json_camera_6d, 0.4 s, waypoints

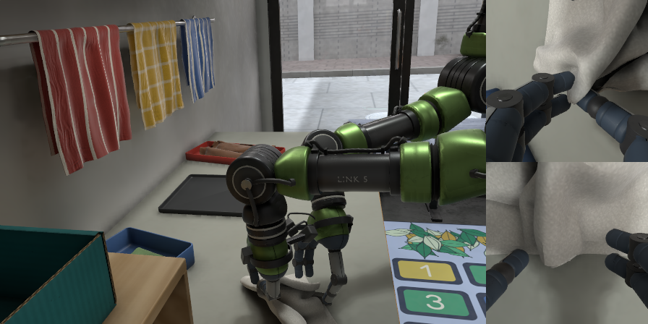R 133 221 773, -13 94 30, -36 -33 87, 66, tips 0 -42 145, 12 41 147, -12 41 147. L 34 205 748, -4 60 80, 32 77 -56, 0, tips 0 12 145, 12 -2 146, -12 -3 147. Base. Camera 515, -6 -94 -33
{"right": {"position": [0.133, 0.221, 0.773], "rotation": [-0.923, -0.006, -0.384, -0.360, -0.330, 0.873], "gripper": 0.066, "thumb": [0.000, -0.042, 0.145], "index": [0.012, 0.041, 0.147], "middle": [-0.012, 0.041, 0.147]}, "left": {"position": [0.034, 0.205, 0.748], "rotation": [0.948, -0.230, 0.220, 0.315, 0.767, -0.558], "gripper": 0.000, "thumb": [0.000, 0.012, 0.145], "index": [0.012, -0.002, 0.146], "middle": [-0.012, -0.003, 0.147]}, "base": [0.000, 0.000, 0.000]}

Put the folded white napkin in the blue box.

{"right": {"position": [0.131, 0.241, 0.774], "rotation": [-0.931, 0.024, -0.365, -0.353, -0.319, 0.879], "gripper": 0.066, "thumb": [0.000, -0.043, 0.146], "index": [0.012, 0.041, 0.147], "middle": [-0.012, 0.041, 0.147]}, "left": {"position": [0.034, 0.205, 0.748], "rotation": [0.948, -0.230, 0.219, 0.315, 0.768, -0.558], "gripper": 0.000, "thumb": [0.000, -0.014, 0.131], "index": [0.012, 0.018, 0.135], "middle": [-0.012, 0.019, 0.135]}, "base": [0.000, 0.000, 0.000]}
